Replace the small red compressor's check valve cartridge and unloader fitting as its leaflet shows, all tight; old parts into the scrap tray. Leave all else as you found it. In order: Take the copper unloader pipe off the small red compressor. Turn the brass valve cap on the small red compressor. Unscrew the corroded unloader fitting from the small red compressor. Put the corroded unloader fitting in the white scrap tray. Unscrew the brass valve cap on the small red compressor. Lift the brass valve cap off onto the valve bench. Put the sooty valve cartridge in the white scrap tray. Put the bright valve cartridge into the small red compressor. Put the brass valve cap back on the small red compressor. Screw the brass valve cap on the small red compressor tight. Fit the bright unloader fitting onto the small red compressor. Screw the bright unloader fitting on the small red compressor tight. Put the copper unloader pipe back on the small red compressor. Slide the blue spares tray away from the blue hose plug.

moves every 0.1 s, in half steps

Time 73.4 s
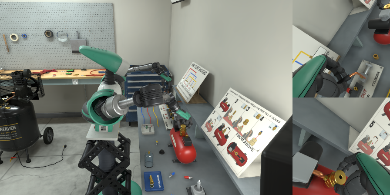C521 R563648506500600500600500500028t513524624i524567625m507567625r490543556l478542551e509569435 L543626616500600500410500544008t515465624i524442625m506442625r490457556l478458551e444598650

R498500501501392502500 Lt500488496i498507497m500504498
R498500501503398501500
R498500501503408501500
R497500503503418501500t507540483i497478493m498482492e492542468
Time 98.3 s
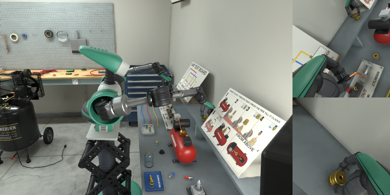C521 R604640524500600500597500524029t515524625i523568626m506568625r490543556l478541551e521580459 L543626616500600500410500544008t516465624i524442625m506442625r490457556l478458551e444598650

Rt500501500i500499500m500499500
Rt500499500i500501500m500501500
Rt500499500i500502500m500502500
Rt500499500i500502500m500503500
Rt500498500i500503500m500503500
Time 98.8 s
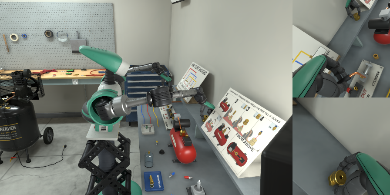C521 R604640524500600500597500524035t515521625i524571626m506571625r490543556l478541551e521580459 L543626616500600500410500544008t516465624i524442625m506442625r490457556l478458551e444598650

Rt500493500i500508500m500507500r500499502l500499502
Ri500508500m500507500r500500504l500498505
Rr500499504
Rr500497504
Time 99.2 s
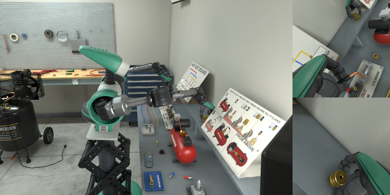C521 R604640524500600500597500524048t515515625i524579626m506578625r490542560l478539555e521580459 L543626616500600500410500544008t516465624i524442625m506442625r490457556l478458551e444598650

Rr500498504l501500502
Rr500499505
Rt500501500l501500502
Rl500500502
Ri500499500
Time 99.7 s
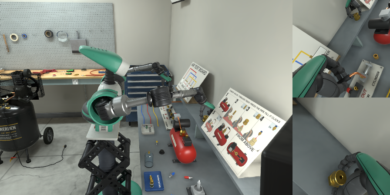C521 R604640524500600500597500524048t515515625i524579626m506578625r490540566l479539558e521580459 L543626616500600500410500544008t516465624i524442625m506442625r490457556l478458551e444598650

Rl500500502
hold
R500498500
R500492500
R498484501
R492476497
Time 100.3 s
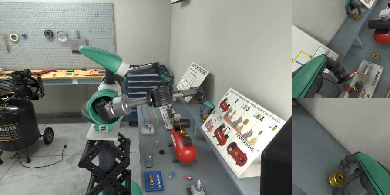C521 R604639524500600500597500524048t515515625i524578626m506578625r490540566l479539560e520579459 L543626616500600500410500544008t516465624i524442625m506442625r490457556l478458551e444598650

R481470491t500503500i500497500m501498500
R460470481t500505500i500494500m501492500
R442474474i500493499m500495500
R420484464t500505500i500493500m500495500
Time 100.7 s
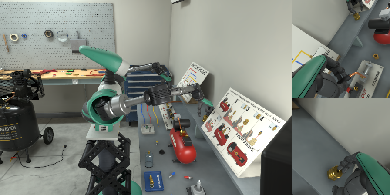C521 R597634521500600500597500524038t515519625i524573626m507573625r490540566l479539560e517574451 L543626616500600500410500544008t516465624i524442625m506442625r490457556l478458551e444598650

R404494458t500505500m500496500e459462424
R401504455t500505500
R404512458t500505499i500497499
R415522464t500502500i500500499
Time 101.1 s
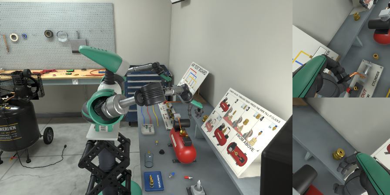C521 R578634513501600500597499524028t515525625i524568626m507569625r490540566l479539560e509568436 L543626616500600500410500544008t516465624i524442625m506442625r490457556l478458551e444598650

R426532468
R442536474
R454534481
R468526488
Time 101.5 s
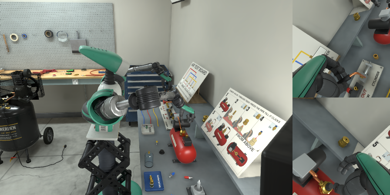C521 R565640508501600500597499524028t515525625i524568625m507569625r490540566l479539560e505569428 L543626616500600500410500544008t516465624i524442625m506442625r490457556l478458551e444598650

R479518492
R491508495
R497504497
hold
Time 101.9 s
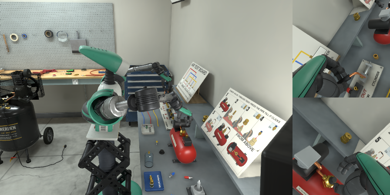C521 R563643506500600500597500524028t515525625i524568625m507569625r490540566l479539560e504570426 L543626616500600500410500544008t516465624i524442625m506442625r490457556l478458551e444598650

hold
hold
R500502500t500501499
R500508500t500506499i500499500m500498500l500500499
R500516500t500501500l501500500e504502505
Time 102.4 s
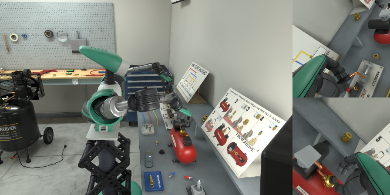C521 R563644506500600500597500524024t515528624i524568625m507568625r490540566l478539559e504571426 L543626616500600500410500544008t516465624i524442625m506442625r490457556l478458551e444598650

R498522501t500502500i500500501m500499500e505500506
R498526501t501506499i500497500m500496499r500500498l500500499
R498524501t501500500i500501500m500499500r500500501l500499500
R500520500t500498500i500499500r500500501l500500501
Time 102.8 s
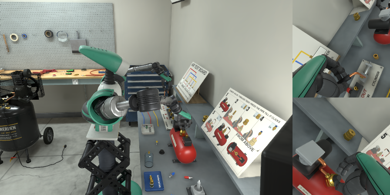C521 R563649507500600500597500524020t516531624i524567625m507565625r490540566l479539559e505571427 L543626616500600500410500544008t516465624i524442625m506442625r490457556l478458551e444598650

R500512500r500500501l500500501
R500506500
Rm500501500
R499500498
Rt500502500i500497500m500497500
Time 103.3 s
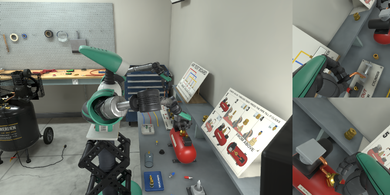C521 R563650506500600500597500524023t515528624i524566626m507566625r490540566l478539560e506572427 L543626616500600500410500544008t516465624i524442625m506442625r490457556l478458551e444598650

Rt500504500i500495500m500495500
Ri500495500
Rt500503500i500494500m500495500
Rt499503500i500494500m500495500
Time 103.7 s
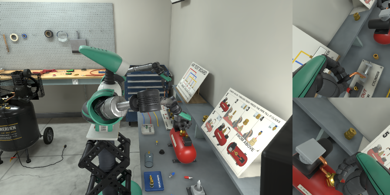C521 R563650506500600500597500524013t516532624i524560626m507560625r490540566l478539560e506572427 L543626616500600500410500544008t516465624i524442625m506442625r490457556l478458551e444598650

Ri500494500m500495500
Rt500501501i500494500m500495500
R500500500t501503499i500498499m500499499
Rt501509497i499497498m499497498r500500498l501500498
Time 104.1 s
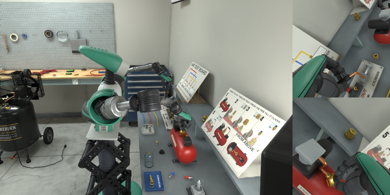C521 R563650506500600500597500524010t515533624i524557626m506558625r490540566l479539559e506572427 L543626616500600500410500544008t516465624i524442625m506442625r490457556l478458551e444598650

Rt501514495i498495497m499495496r500500497
Rt501514496m499493497r500500497l501500497
Ri499493498m500492497r500500497
Rr500500497l501500497
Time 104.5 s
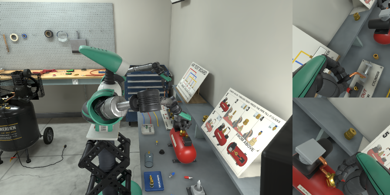C521 R563650507500600500597500524008t515534624i524557625m506559625r490540562l479539557e506572427 L543626616500600500410500544008t516465624i524442625m506442625r490457556l478458551e444598650

Rr500500497
Rr500500497l500500498
Rr500500497l500500498
R498498501
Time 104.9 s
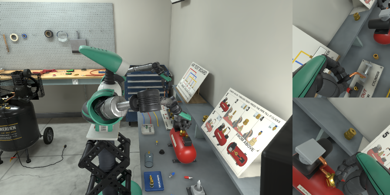C521 R563650506500600500597500524008t515534624i524556626m506559626r491540559l479539553e506572427 L543626616500600500410500544008t516465624i524442625m506442625r490457556l478458551e444598650

R500494500m499492496r500501498l500501498
R500486500
R500474500
R498464501i498493497r499501499l500501499
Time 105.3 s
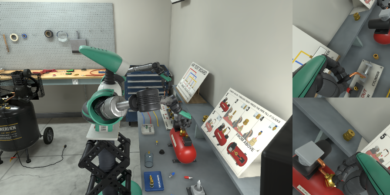C521 R563647507500600500597500524007t515534624i524556626m506557625r491541557l479540552e505571427 L543626616500600500410500544008t516465624i524442625m506442625r490457556l478458551e444598650

R500458500
R500460500
R502466499r500501499l500501499
R500478500
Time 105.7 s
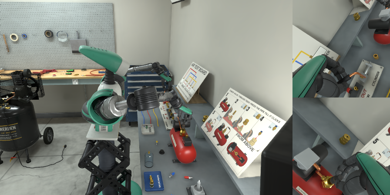C521 R563640507500600500597500524007t515534624i524556625m506557625r490542556l478542551e503569426 L543626616500600500410500544008t516465624i524442625m506442625r490457556l478458551e444598650

R500490500
hold
hold
hold
R495490504
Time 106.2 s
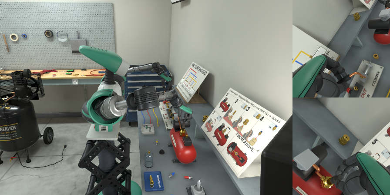C521 R563639507500600500597500524007t515534624i524556625m506557625r490542556l478542551e503569426 L543626616500600500410500544008t516465624i524442625m506442625r490457556l478458551e444598650

R489478509
R473466519500498500500
R459464525500494500500
R438464533500490500500e485474505
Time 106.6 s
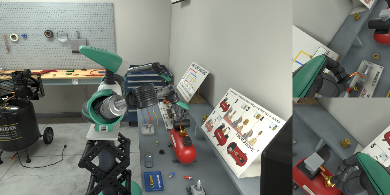C521 R557633511500600500597500526007t515534624i524556625m506557625r490542556l478542551e502566426 L543626616500600500410500544008t516465624i524442625m506442625r490457556l478458551e444598650

R422472536500488500500e484472503
R408484540500486500500e487478506
R405500543500484500500e496482511
R414516552501482502500e509484529
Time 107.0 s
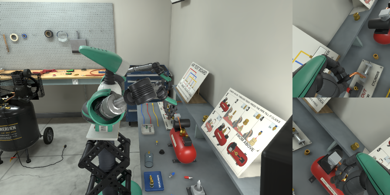C521 R538631519501600500593499536007t515534624i524556625m506557625r490542556l478542551e499562428 L543626616500600500410500544008t516465624i524442625m506442625r490457556l478458551e444598650

R426524564501482502500m500494498r500501500
R438536576499482503500
R447544586500482500500
R452548592501480502500
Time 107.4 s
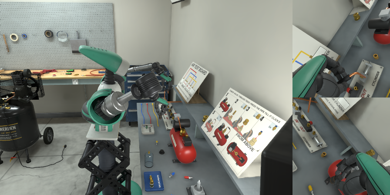C521 R526638535501600499588500547007t515534624i524556625m506557625r490543556l478542551e506559441 L543626616500600501410500544008t516465624i524442625m506442625r490457556l478458551e444598650

R454548593501480502500
R456548592503482501500e533512601
R455548591502482499500
R456552586502482499500
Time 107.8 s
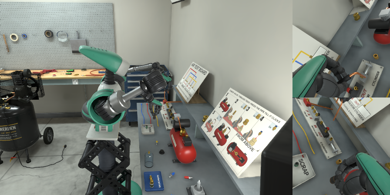C521 R517649553500600499581501559007t515534624i524556625m506557625r490543556l478542551e513561461 L543626616500600501410500544008t516465624i524442625m506442625r490457556l478458551e444598650

R456556582502482499500
R461566573502482499500
R462576561504482498500e522566572
R469582547504484498500e531596545
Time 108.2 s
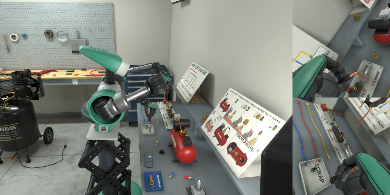C521 R508663567500600500573500568007t515534624i524556625m506557625r490543556l478542551e516570479 L543626616500600501410500544008t516465624i524442625m506442625r490457556l478458551e444598650

R472580535504488500500e535620524 Le500500500
R482568524504492498500e527612507
R489556514504494498500e516588501
R494538507e508562499
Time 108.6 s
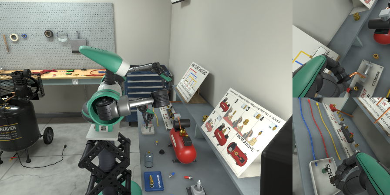C521 R505676572500600502569499573007t515534624i524556625m506557625r490543556l478542551e521592483 L543626616500600501410500544008t516465624i524442625m506442625r490457556l478458551e444598650

R498522501e503540497
R500510500e502520495
hold
hold
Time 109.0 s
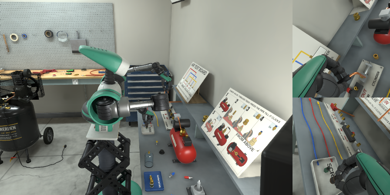C521 R505678572501600502569498573007t515534624i524556625m506557625r490543556l478542551e522597482 L543626616500600500410500544008t516465624i524442625m506442625r490457556l478458551e444598650

hold
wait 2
R503512501499500498500e501524497
R504526500498500496500e502544495
R504534500e499558494
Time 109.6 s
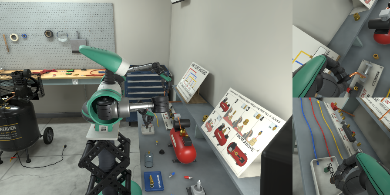C521 R505681572502600501569498573007t515534624i524556625m506557625r490543556l478542551e522601482 L543626616500600500410500544008t516465624i524442625m506442625r490457556l478458551e444598650

R503532501499500498500e499558492
R503526501499500498500e497548493
R500520500t501510497i498495498m500496498e498536495
Rt500503499i499498499m500498499e498518496
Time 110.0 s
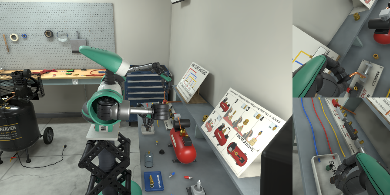C521 R506687572503600500569498573007t515534624i524556625m506557625r490543556l478542551e522611480 L543626616500600500410500544008t516465624i524442625m506442625r490457556l478458551e444598650

Rt500499500i500501500m500501500
Rt500499500m500501500
Rt500498500i500502500m500502500
R500500500t500498500i500502500m500502500
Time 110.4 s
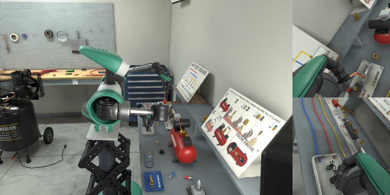C521 R506687572503600500569498573011t515532624i524558625m506559625r490543556l478542551e522612480 L543626616500600500410500544008t516465624i524442625m506442625r490457556l478458551e444598650

Rt500494500i500507500m500507500r500499501l500499501
Rt500492500i500509500m500509500r500498504
Rt500495500r500499504l501498505
Rr500499507l501499504
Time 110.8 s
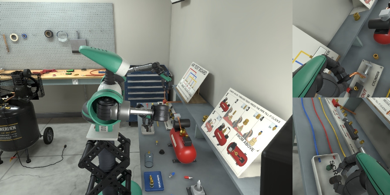C521 R506687572503600500569498573027t515525624i524567625m506567625r490541559l478540552e522612480 L543626616500600500410500544008t516465624i524442625m506442625r490457556l478458551e444598650

Rl501498504
Rr500499505l500499504
Rr500500502l500500504
Rr500500502
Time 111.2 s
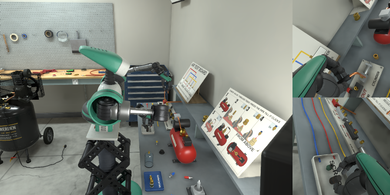C521 R506687572503600500569498573028t515525624i524568625m506568625r490540565l479539558e522612480 L543626616500600500410500544008t516465624i524442625m506442625r490457556l478458551e444598650

hold
hold
R499488498
R499476494
R502462479500502500500
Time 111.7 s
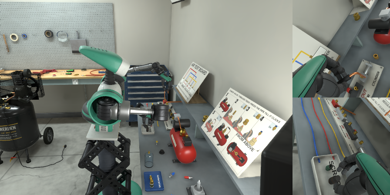C521 R506685572503600500569498573028t515525624i524568625m506568625r490540566l479539559e522611480 L543626616500600500410500544008t516465624i524442625m506442625r490457556l478458551e444598650

R500454462498504501500
R501446440497508503500
R502442422497510503500
R504444408498512510500
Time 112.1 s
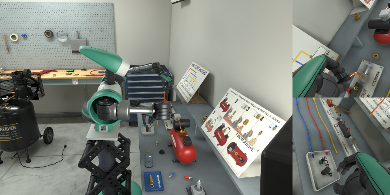C521 R506674561502600500572499569028t515525624i524568625m506568625r490540566l479539559e524604470 L543626616500600500410500544008t516465624i524442625m506442625r490457556l478458551e444598650

R505450401497512517500
R507452396496514524500
R507452396495514528500
R507452396494514531500
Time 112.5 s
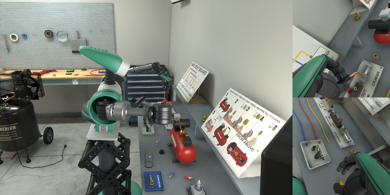C521 R507664541487599499578511562028t515525624i524568625m506568625r490540566l479539559e521597446 L543626616500600500410500544008t516465624i524442625m506442625r490457556l478458551e444598650

R507454396494514531500
R507454396494514531500
R507454396493514532500
R507456396493512532500 Lt501487496i498507498m500505498
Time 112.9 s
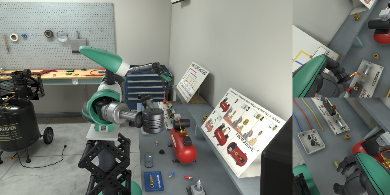C521 R508655520467594498579529554028t515525624i524568625m506568625r490540566l479539559e509593422 L543626616500600500410500544008t516465624i524442625m506442625r490457556l478458551e444598650

R507464396492512530500
R507478396491512528500
R507496394489512525500
R507514394490512518500
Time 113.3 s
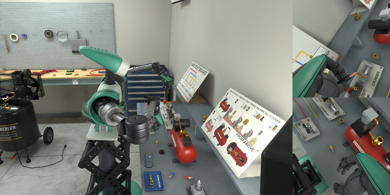C521 R508650499450586497576546545028t515525624i524568625m506568625r490540566l479539559e492595406 L543626616500600500410500544008t515465624i523442625m506442625r490457556l478458551e444598650

R505530395491512513500
R502538394490512507500
R502542394492512501500
R502544394492512497500
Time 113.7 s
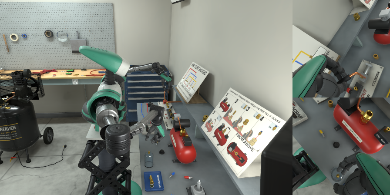C521 R509657477445583497577553535028t515525624i524568625m506568625r490540566l479539559e473600397 L543626616500600500410500544008t515465624i523442625m506442625r490457556l478458551e444598650

R502544394492510493500
R500542394491510491500
R500542394492512488500
R501542396494512481500e389510502 Le500498500
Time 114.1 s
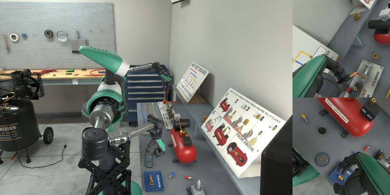C521 R510666456449586497583550527028t515525624i524568625m506568625r490540566l479539559e452602393 L543626616500600500410500544008t515465624i523442625m506442625r490457556l478458551e444598650

R499542397495512474500e382512512
R498542409495510469500e387506518
R495544421497510469500e404502526
R496540443499508468500e416500527
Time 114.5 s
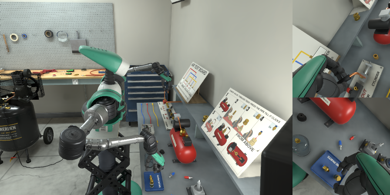C521 R510675437466594498592533519028t515525624i524568625m506568625r490540566l479539559e430603396 L543625616500600500410500544008t515465624i523442625m506442625r490457556l478458551e444598650

R495536460500506465500
R495528480502502457500e425484534
R495518494503500453500e432474535
R494508501502500466500e454478525
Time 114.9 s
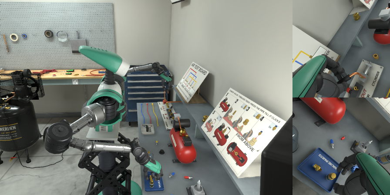C521 R510681431493600499598507517028t515525624i524568625m506568625r490540566l479539560e415601402 L543626616500600500410500544008t515465624i523442625m506442625r490457556l478458551e444598650

hold
hold
R502500499500500500500
hold
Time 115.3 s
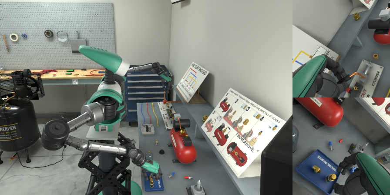C521 R510682431500600500599500517028t515525624i524568625m506568625r490540566l479539559e412599404 L543626616500600500410500544008t515465624i523442625m506442625r490457556l478458551e444598650

hold
R502502504
R503506507t501504499i500498499m500498499r500500499e512496492
R504514509t500501500i500499500m501499500r499500500e519496489
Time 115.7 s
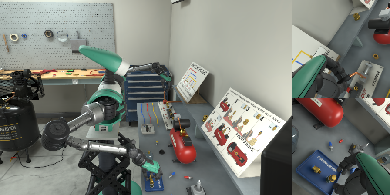C521 R510682432500600500599500517027t515526624i524567625m506568625r490540566l479539559e413599403 L543626616500600500410500544008t515465624i523442625m506442625r490457556l478458551e444598650

R504520509t500504499i500498499m500498499r500500499e519502489
R503522507t501508499i499496500m500496499r500500497l500500498e517504490
R500522504t500499500i500501500m500500501r500500501l500499500e516500491
R498518501t500497501i500502501m500501501r500500501e516496493
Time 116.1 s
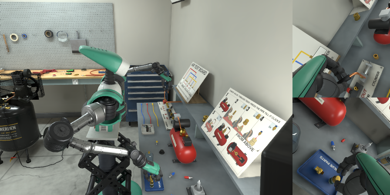C521 R511686433500600500599500517018t516531623i523565625m506565625r490540564l478539558e417599401 L543626616500600500410500544008t515465624i523442625m506442625r490457556l478458551e444598650

R499514498e513496494
Rm500501500e507496497
hold
hold
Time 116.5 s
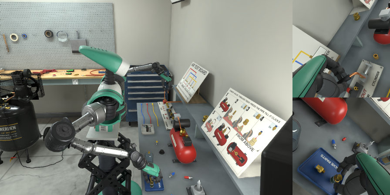C521 R511688433500600500599500517026t515527624i524567626m506567625r490540566l478538559e419599400 L543626616500600500410500544008t515465624i523442625m506442625r490457556l478458551e444598650

Rt500503500i500497500m500497500
Rt500505500i500494500m500495500
Rt500505500m500495500
Rt500504500i500494500m500495500
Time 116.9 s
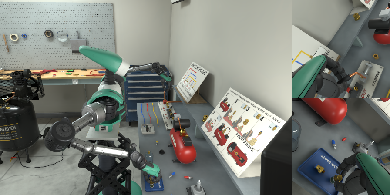C521 R511688433500600500599500517016t515531624i524562626m506562625r490540566l478538559e419599400 L543626616500600500410500544008t515465624i523442625m506442625r490457556l478458551e444598650

Rt500504500i500494500m500495500
Rt500504500i500494500m500495500
Rt500499500m500494500
Ri500499500m500494500
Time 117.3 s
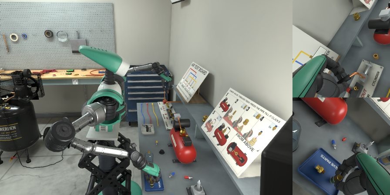C521 R511688433500600500599500517011t515531625i524557626m506557626r490540566l478538559e419599400 L543626616500600500410500544008t515465624i523442625m506442625r490457556l478458551e444598650

Rt500506499i499496499m500498499l501501500
Rt501514497i499495498m500498498r500500498l501501498
Rt501515496i499494497r500500497
Rt501512496m500496497l501500497
